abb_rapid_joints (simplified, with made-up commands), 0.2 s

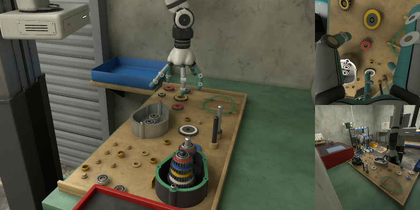R joints -4 46 108 0 26 53, 551 35 119, -1 0 -100, 66 -75 0, 124, tips 0 -71 147, 113 -37 129, 41 56 147, -40 56 147, -113 -37 129. Torso joints 837. Base. Camera 527 -1002 527, -6 90 -43, 100 6 0
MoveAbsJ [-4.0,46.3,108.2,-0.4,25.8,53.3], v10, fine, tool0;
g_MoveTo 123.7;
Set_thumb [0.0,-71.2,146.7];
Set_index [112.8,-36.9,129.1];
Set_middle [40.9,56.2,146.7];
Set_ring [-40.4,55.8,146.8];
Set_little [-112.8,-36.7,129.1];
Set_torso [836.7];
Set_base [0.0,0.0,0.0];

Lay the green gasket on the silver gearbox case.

MoveAbsJ [-6.9,51.1,99.3,0.0,29.4,60.7], v300, fine, tool0;
g_MoveTo 106.8;
Set_thumb [0.0,-64.7,146.7];
Set_index [113.0,-37.0,129.4];
Set_middle [33.9,47.2,146.7];
Set_ring [-33.4,46.8,146.8];
Set_little [-112.9,-36.7,129.4];
Set_base [0.0,-0.1,0.0];
